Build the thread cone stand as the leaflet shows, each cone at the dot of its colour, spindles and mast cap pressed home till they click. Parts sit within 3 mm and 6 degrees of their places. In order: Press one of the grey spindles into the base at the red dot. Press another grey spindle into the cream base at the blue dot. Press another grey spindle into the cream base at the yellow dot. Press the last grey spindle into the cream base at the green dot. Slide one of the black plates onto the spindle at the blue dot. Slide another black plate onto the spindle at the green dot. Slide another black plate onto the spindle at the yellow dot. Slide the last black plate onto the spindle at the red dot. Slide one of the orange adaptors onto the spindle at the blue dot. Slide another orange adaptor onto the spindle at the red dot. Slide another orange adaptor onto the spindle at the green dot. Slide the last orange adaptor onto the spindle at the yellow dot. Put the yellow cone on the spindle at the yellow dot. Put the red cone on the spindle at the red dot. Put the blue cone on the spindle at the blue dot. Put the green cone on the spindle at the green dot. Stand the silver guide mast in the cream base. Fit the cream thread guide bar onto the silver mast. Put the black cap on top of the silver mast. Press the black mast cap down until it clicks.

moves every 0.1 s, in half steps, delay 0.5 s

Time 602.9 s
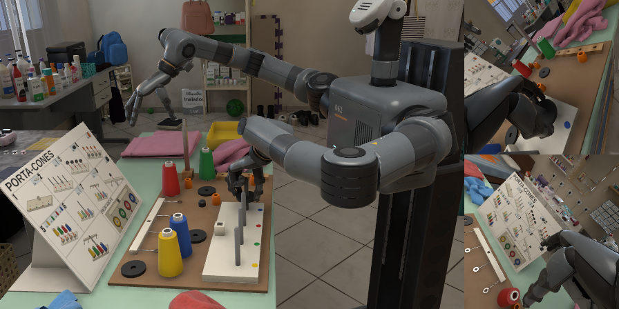C522 R438589543500600500405500469096t517487622i529606623m506607625r482607621e517565616 L505639514498600498576500435051t517488624i527420625m506420625r487458560e546580413

hold
Lt500496500i500502500
Lt500499500i500501500m500501500
Lt500501500i500499500m500499500
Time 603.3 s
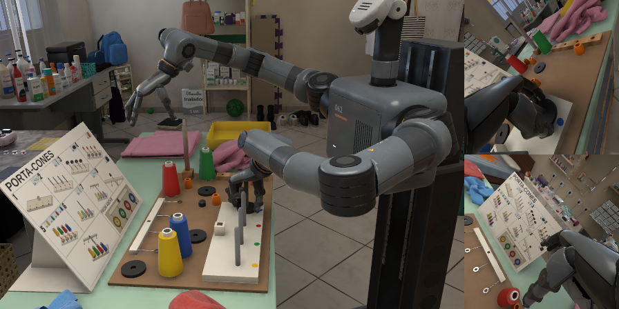C522 R438589543500600500405500469096t517487622i529606623m506607625r482607621e517565616 L505646514498600498576500435051t517488624i527420625m506420625r487458560e545584413

Lt500501500m500498500
L500500498t500502500i500498500m500498500
L500496498t500502500i500498500m500498500
L502474500i500498500m500498500
L502448500i500498500m500498500r500501503
L500422502500498500500r500501505
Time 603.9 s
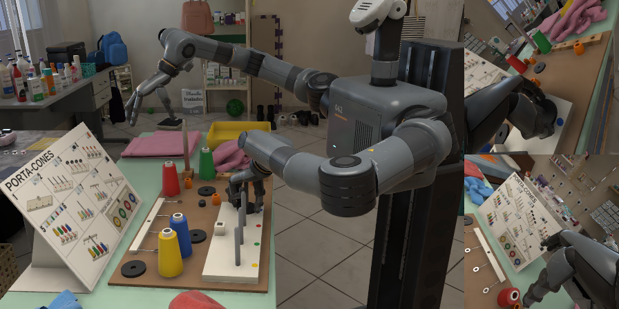C522 R438589543500600500405500469096t517487622i529606623m506607625r482607621e517565616 L505646514498600498576500435054t516489624i527419625m506419625r487458560e545584413

L499408506500494500500r500501505
L499416520500488500500t501500500r500500504
L498438540500482498500
L496474566500474498500
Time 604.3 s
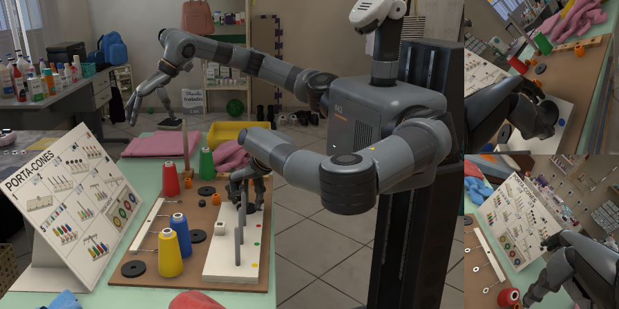C522 R438589543500600500405500469096t517487622i529606623m506607625r482607621e517565616 L505643514498600498576500435057t516491624i527417625m506417625r487458560e545583413

L493506586502470500500
L486528593502466502500
L478538590502464500500
L460542579502464500500
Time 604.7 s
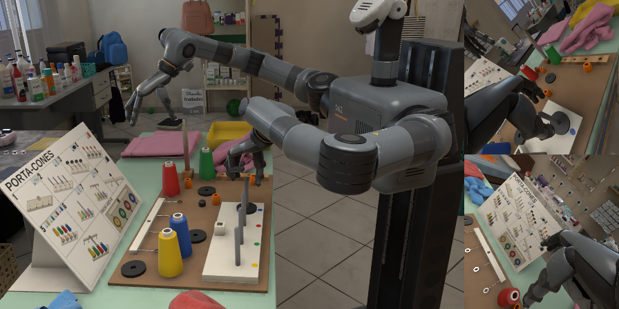C522 R438589543500600500405500469096t517487622i529606623m506607625r482607621e517565616 L505624519499600498582500442058t517491624i527416625m506416625r487460566e542572417

L440544564502464502500
L422544547502464502500
L410542533502464502500
Re500500500 L409542525502470502500e498534568
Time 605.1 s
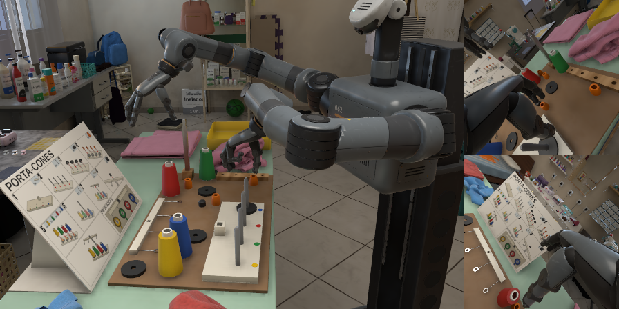C522 R438589543500600500405500469096t517487622i529606623m506607625r482607621e517565616 L503627535499600498592500461058t517491624i527416625m506416625r487459566e533571433

L420542520502476502500
L448540512502484502500
L475536504e502510525
L492524499e501498508
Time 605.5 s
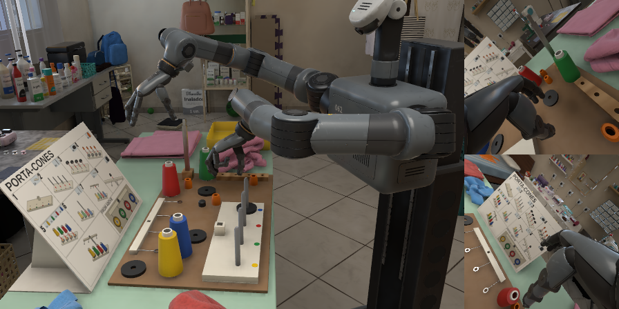C522 R438589543500600500405500469096t517487622i529606623m506607625r482607621e517565616 L486637549500600499600500491058t517491624i527416625m506416625r487459566e528576460

L498512500e501492508
hold
L500502498500500500500
hold
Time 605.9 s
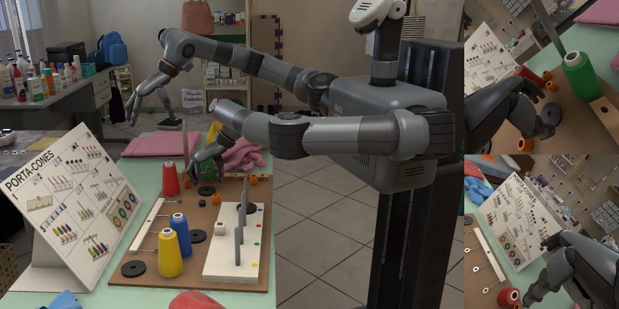C522 R438589543500600500405500469096t517487622i529606623m506607625r482607621e517565616 L474646552499600499600501504058t517491624i527416625m506416625r487459566e528581469

hold
L500506500
L500514500
L500518500
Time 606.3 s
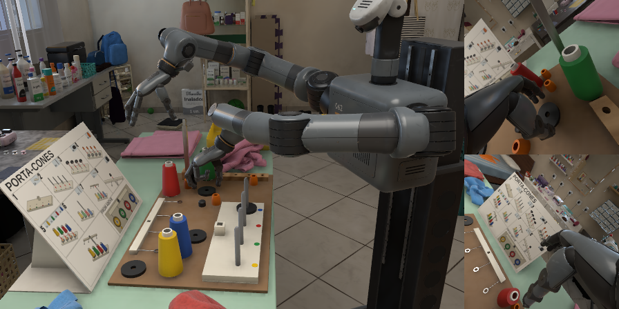C522 R438589543500600500405500469096t517487622i529606623m506607625r482607621e517564616 L474648552499600500600501503058t517491624i527416625m506416625r487459566e528580470

L500518500
L500512500
L502506500
hold
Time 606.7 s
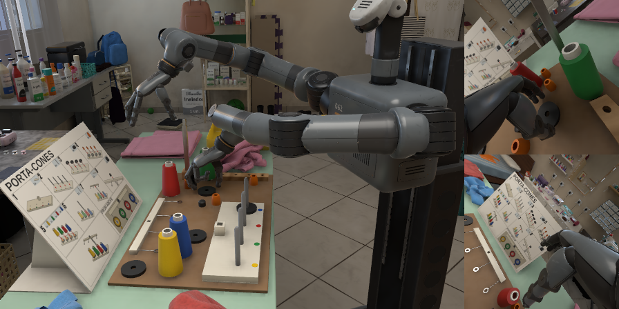C522 R438589543500600500405500469096t517487622i529606623m506607625r482607621e517564616 L474649552499600499600501503058t517491624i527416625m506416625r487459566e528580470

Lt500499500
L500502500
hold
Lt500497500i500503500m500503500
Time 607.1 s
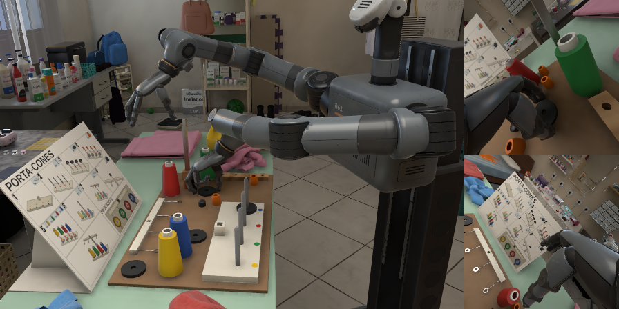C522 R438589543500600500405500469096t517487622i529606623m506607625r482607621e517564616 L474652552499600500600501503059t517491624i527416625m506416625r487459566e528582471

Lt500495500i500505500m500505500
Li500505500m500505500
Lt500495500i500505500m500505500
Lt500499500i500500501m500505500
Lt500496500i500501500m500501500
Lt500493500i500502500m500501500r500500498
Lm500501499r500500497
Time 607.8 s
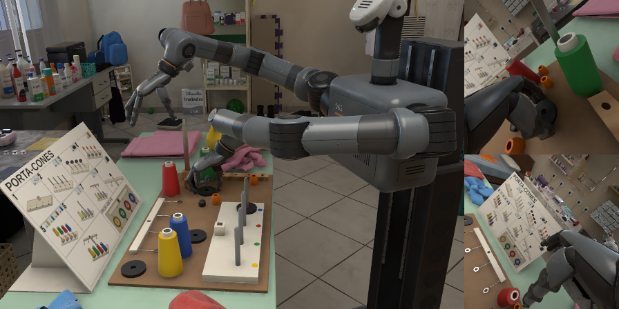C522 R438589543500600500405500469096t517487622i529606623m506607625r482607621e517564616 L474652552499600500600501503054t517490624i527419625m506419625r487459566e528582471

Li500503499m500503499
Lr500500497
hold
Li500502500r500500497
hold
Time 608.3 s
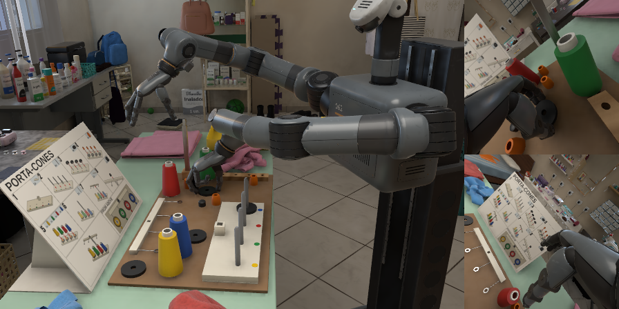C522 R438589543500600500405500469096t517487622i529606623m506607625r482607621e517564616 L474652552499600500600501503052t517490624i526421625m506421625r487459565e528582471

L498498498
L501478494
L504452486
L512434463
L519428440
L526436421
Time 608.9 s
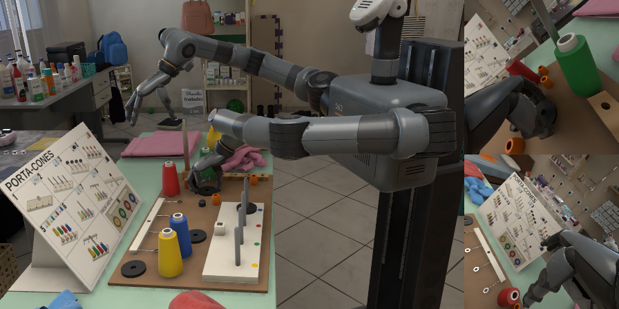C522 R438589543500600500405500469096t517487622i529606623m506607625r482607621e517564616 L474652552499600500600501503052t517490624i526421624m506421624r487459560e528582471

L528448411e511470403
L531458406500502498500e520476396
L531464402e528476397
L533464402498502498500e535480402
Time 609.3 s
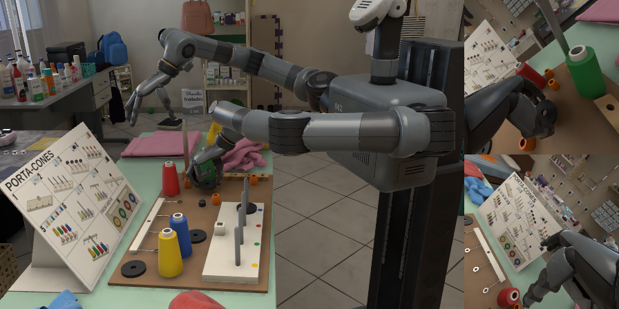C522 R438589543500600500405500469096t517487622i529606623m506607625r482607621e517564616 L476641547499600500600501503052t517489624i526421624m506421624r487459560e528574461

L533464402
L531466402
L531464404498502500500
L533464402
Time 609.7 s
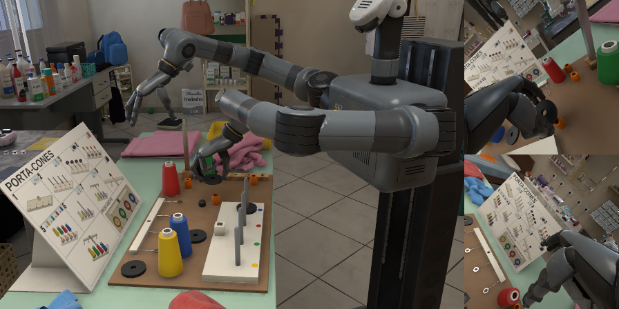C522 R438589543500600500405500469096t517487622i529606623m506607625r482607621e517565616 L482630527499600500600501503051t517489624i526421624m506421624r487459560e532568439

L531466402500502498500
L531468402
L531472402
L530486411
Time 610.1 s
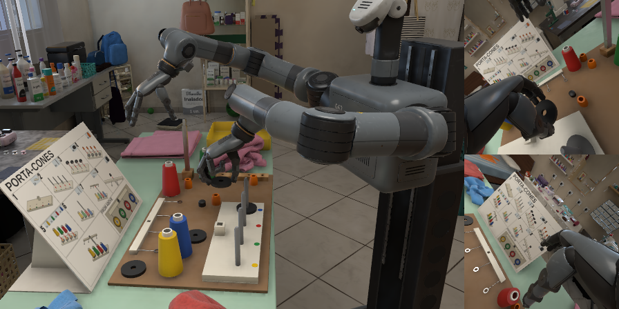C522 R438589543500600500405500469096t517487622i529606623m506607625r482607621e517565616 L489622506499600500600501502051t517489624i526421624m506421624r487459560e543564419

L523502429
L515520456
L505532483498502500500
L501526496
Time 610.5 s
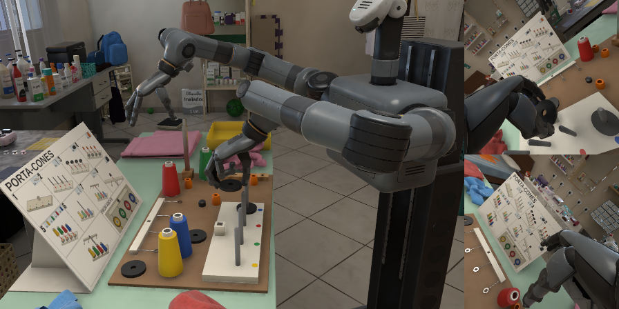C522 R438589543500600500405500469096t517487622i529606623m506607625r482607621e517565616 L496615485499600500600501500051t517489624i526421624m506421624r487459560e561561402

L500512500500500498500
L500502500
L500500500
hold
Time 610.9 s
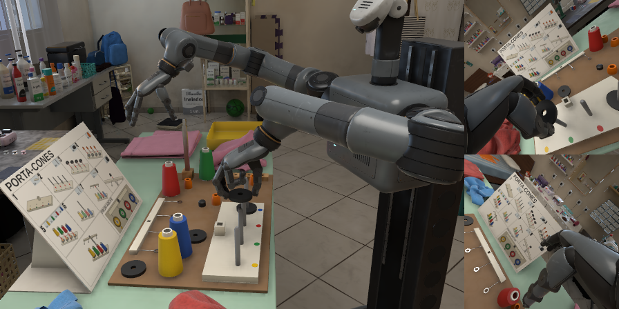C522 R438589543500600500405500469096t517487622i529606623m506607625r482607621e517565616 L500617472499600500600501500051t517489624i526421624m506421624r487459560e572562396

hold
hold
L498504500
L498508502500500498500
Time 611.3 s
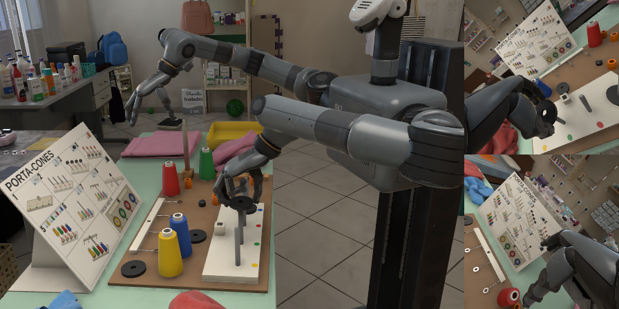C522 R438589543500600500405500469096t517487622i529606623m506607625r482607621e517565616 L500619472500600500600500500051t517489624i526421624m506421624r487459560e572563396

L500514502
L500520500
L500532500
L500542500
L500554500
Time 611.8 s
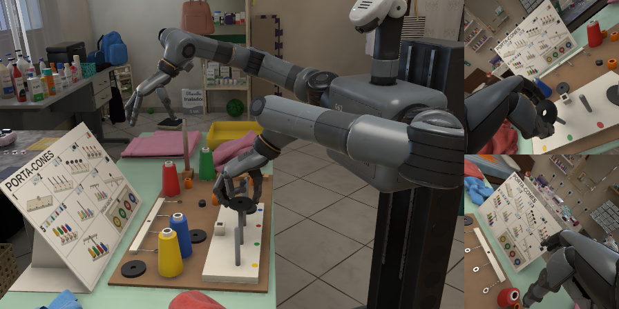C522 R438589543500600500405500469096t517487622i529606623m506607625r482607621e517565616 L500620472500600500600500500051t517489624i526421624m506421624r487459560e572563396

L500564500
L500568500
L502564500
L502550498
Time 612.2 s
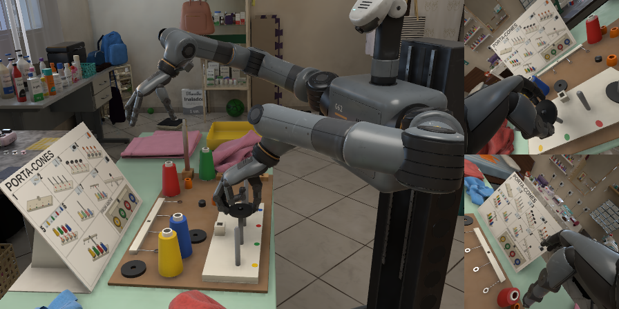C522 R438589543500600500405500469096t517487622i529606623m506607625r482607621e517565616 L500626472501600500600499500051t517489624i526421624m506421624r487459560e571565396

L500536500
L500520500
L500510500
hold
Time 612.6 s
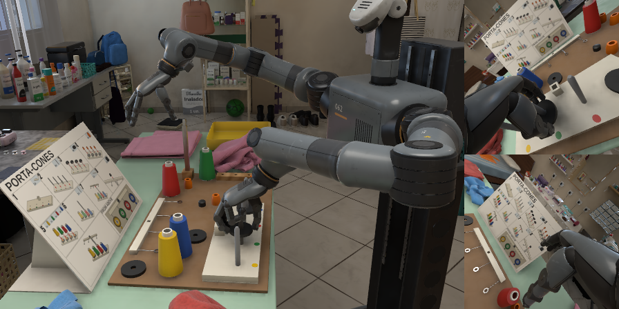C522 R438589543500600500405500469096t517487622i529606623m506607625r482607621e517565616 L500640472501600500600499500051t517489624i526421624m506421624r487459560e568571396

hold
hold
Lt500497500i500501500m500501500
Lt500499500i500501500m500501500
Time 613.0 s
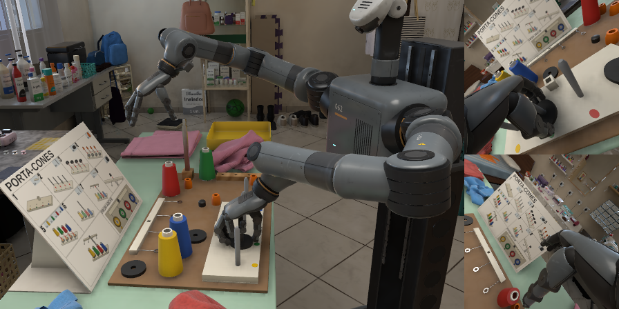C522 R438589543500600500405500469096t517487622i529606623m506607625r482607621e517565616 L500646472501600500600499500051t516489624i526421625m506421624r487459560e567575396

L502498500t500501500i500499500m500499500
Lt500502500i500498500m500498500
Lt500502500i500497500m500497500
L500496500t500502500
L500476500t501500500i500497500m500497500r500500503
L500450500t500499500r500500505
L500422500t500499500
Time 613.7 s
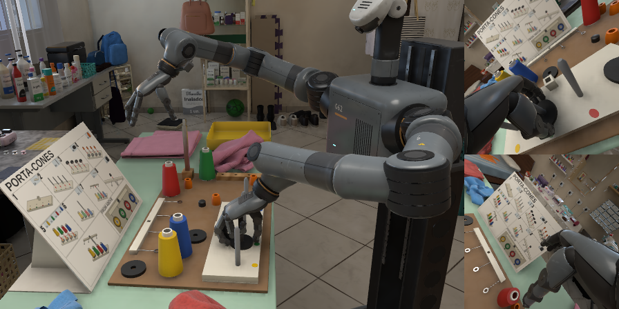C522 R438589543500600500405500469096t517487622i529606623m506607625r482607621e517565616 L500646472501600500600499500054t516490624i527420625m506420625r487459560e567575396

L500402500r500500503
L496394497500496500500r500500502
L488402496500494500500
L465422491500488500500
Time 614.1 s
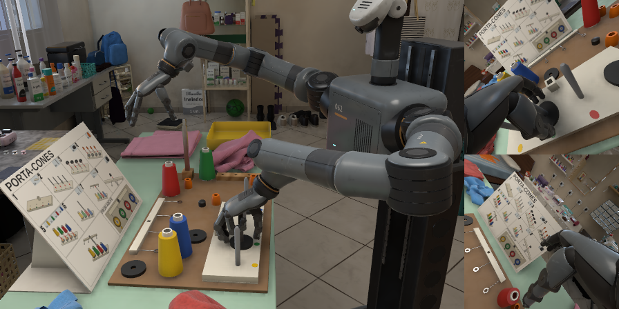C522 R438589543500600500405500469096t517487622i529606623m506607625r482607621e517565616 L500641472501600500600499500058t517491624i527416625m506416625r487460563e568573396

L442448485500484500500
L418480477500478500500
L403502471500474500500
L397518470500472500500
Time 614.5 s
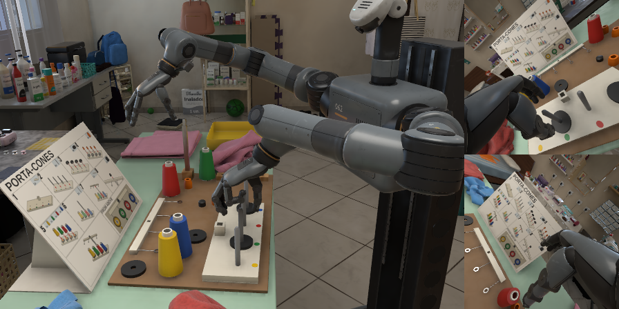C522 R438589543500600500405500469096t517487622i529606623m506607625r482607621e517565616 L499622472500600500600500502058t517491624i527416625m506416625r487460566e570566396

L399526471498470502500e441510540
L399528471497468504500e443508544
L399528471499468504500
L401532471500470502500
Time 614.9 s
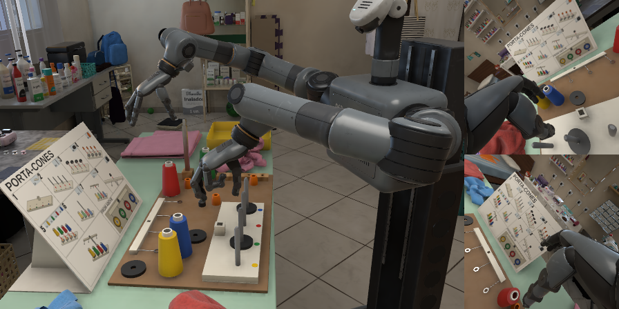C522 R438589543500600500405500469096t517487622i529606623m506607625r482607621e517565616 L482613467501600501598499518058t517491624i527416625m506416625r487459566e562563401

L403538471498470502500
L409550474497472504500
L418564477499476504500
L444582483500480502500
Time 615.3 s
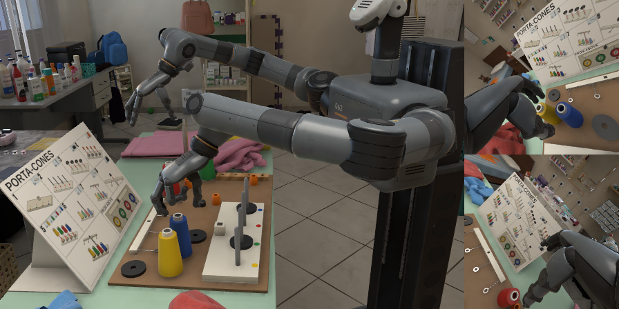C522 R438589543500600500405500469096t517487622i529606623m506607625r482607621e517564616 L463618462500600500593500538058t517491624i527416625m506416625r487459566e552565408

L469592489498484502500
L486580496
L498558500499498504500
L502532500
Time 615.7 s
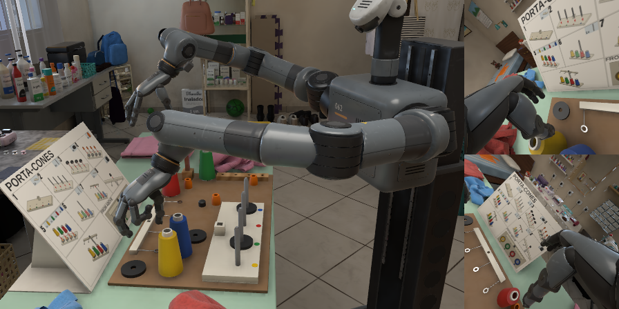C522 R438589543500600500405500469096t517487622i529606623m506607625r482607621e517564616 L442627456500600500583500556058t517491624i527416625m506416625r487459566e540570421

L500512500
L500504498
hold
hold
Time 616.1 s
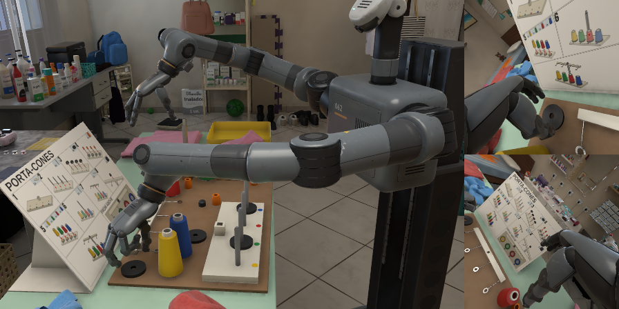C522 R438589543500600500405500469096t517487622i529606623m506607625r482607621e517564616 L436644454500600499577501564058t517491624i527416625m506416625r487459566e534579430

hold
L500508500
L500516500
L500518500
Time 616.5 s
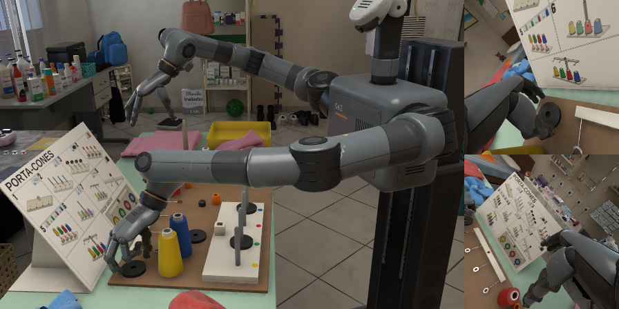C522 R438589543500600500405500469096t517487622i529606623m506607625r482607621e517564616 L436647454499600499577501564058t517491624i527416625m506416625r487459566e534581430

L500514500
L502510502
L502506502
L500502500
hold
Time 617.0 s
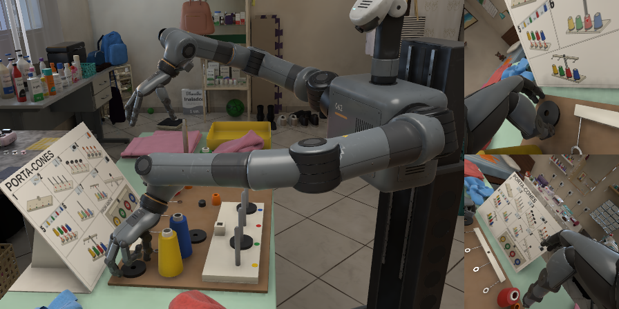C522 R438589543500600500405500469096t517487622i529606623m506607625r482607621e517564616 L436650454499600499577501564058t517491624i527416625m506416625r487459566e534582431

hold
L500502500t500495500i500505500m500505500
hold
Li500505500m500505500
Lt501500500i500501500m500505500
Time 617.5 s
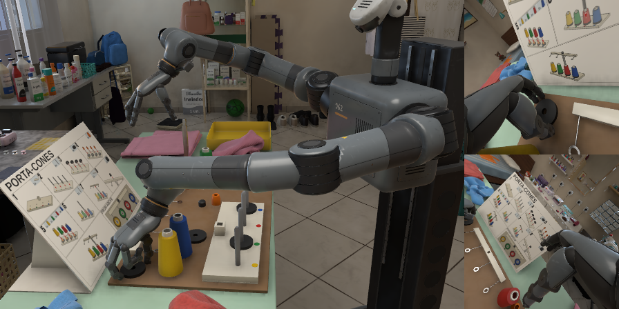C522 R438589543500600500405500469096t517487622i529606623m506607625r482607621e517564616 L436651454499600499577501564058t516491624i527416625m506416625r487459566e534583431

Lt501499500m500501500
Lt501495500i500502500m500501500r500500499
Lt500494500r500500497
Lt500493500i500503500m500502500
L500498500r500500497
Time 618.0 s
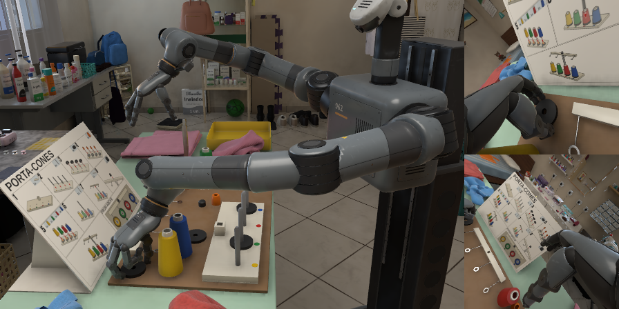C522 R438589543500600500405500469096t517487622i529606623m506607625r482607621e517564616 L436651454499600499577501564053t516490624i527420625m506421625r487459566e534583431

L500478500r500500497
L498452500i500503500m500503499
L500422500500500500500r500499498
L502404498r500499498
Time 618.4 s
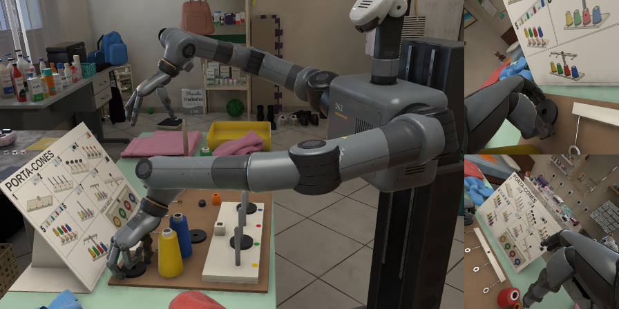C522 R438589543500600500405500469096t517487622i529606623m506607625r482607621e517564616 L436651454499600499577501564052t516490624i527421625m506421625r487459564e534583431

L502398500500502500500
L506402499500506500500
L526414500500514498500
L549430497500520498500
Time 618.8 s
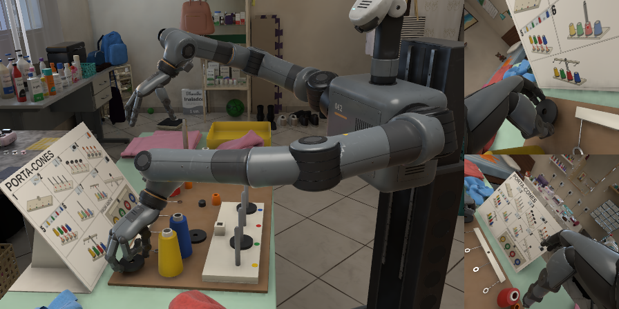C522 R438589543500600500405500469096t517487622i529606623m506607625r482607621e517564616 L436644454499600499577501564051t516489624i526421625m506421625r487459561e534580430

L574450495500526500500e554482425
L594472494500530500500e569490415
L602488493500534498500
L604496494502536498500
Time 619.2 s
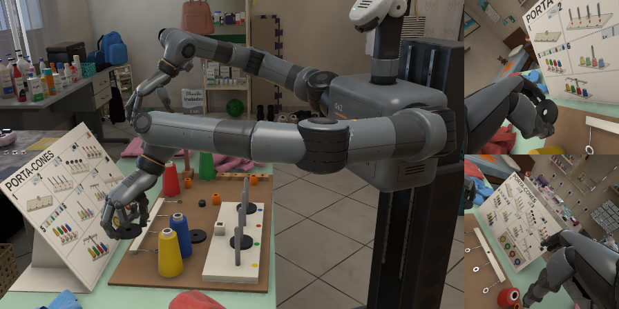C522 R438589543500600500405500469096t517487622i529606623m506607625r482607621e517564616 L437623454499600499579502561051t516489624i526421625m506422625r487458559e536570427

L604502496502536498500
L604504496500534498500
L606504496500534498500
L604504496500532498500
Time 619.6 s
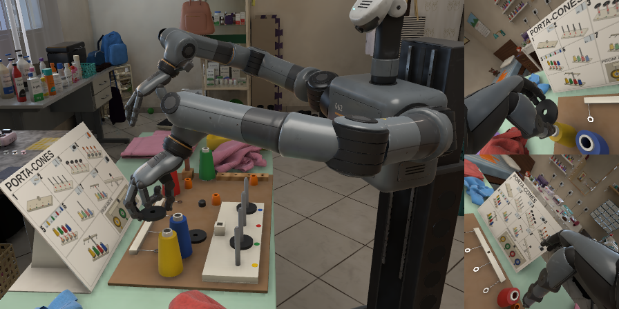C522 R438589543500600500405500469096t517487622i529606623m506607625r482607621e517564616 L454614453498600499590502544051t516489624i526421625m506422625r487458559e547565413

L594506496502526498500
L578512496502520498500
L549522497500512498500
L524528500
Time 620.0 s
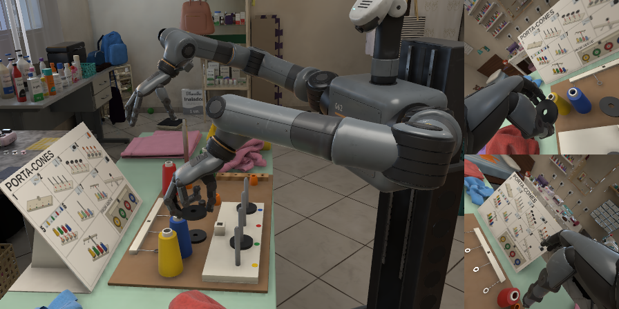C522 R438589543500600500405500469096t517487622i529606623m506607625r482607621e517564616 L477614452498600499598502519051t516489624i526421625m506422625r487458559e566564398

L508522501500502498500
L500510500
L500504500500500498500
hold
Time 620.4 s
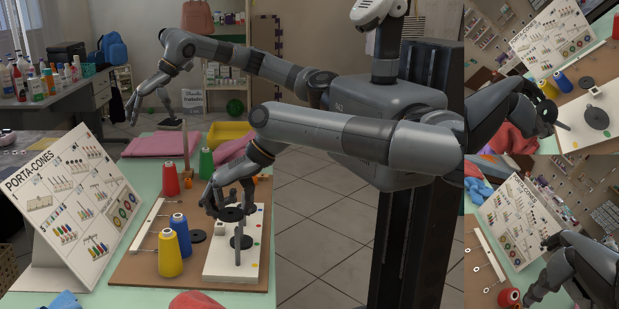C522 R438589543500600500405500469096t517487622i529606623m506607625r482607621e517564616 L496616451498600500600502501051t516489624i526421625m506422625r487458559e588563391

hold
hold
L500502498502500500500
L500504498504500501500
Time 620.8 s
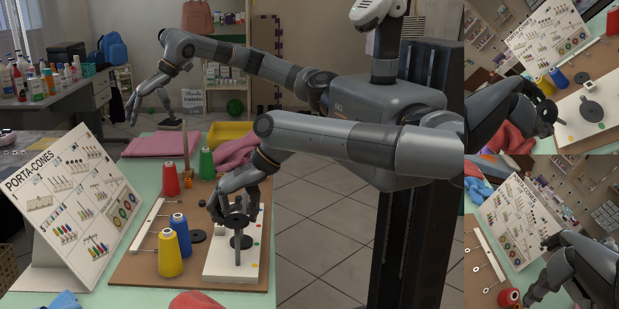C522 R438589543500600500405500469096t517487622i529606623m506607625r482607621e517564616 L497619451499600500600501500051t516489624i526421625m506422625r487458559e588564391

L502510498504500501500
L502516500
L500526500
L500536500
L500548500
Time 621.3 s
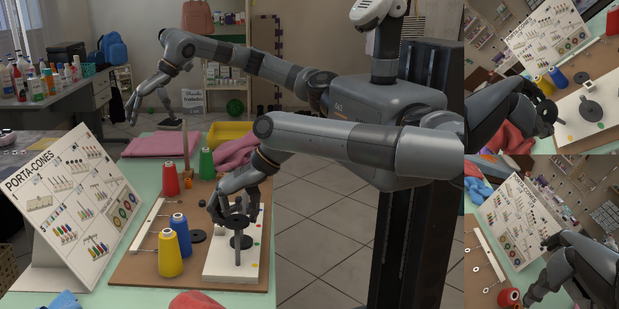C522 R438589543500600500405500469096t517487622i529606623m506607625r482607621e517564616 L497620451499600501600501500051t516489624i526421625m506422625r487458559e588564391

L500560500
L502568500
L500568500
L500558500
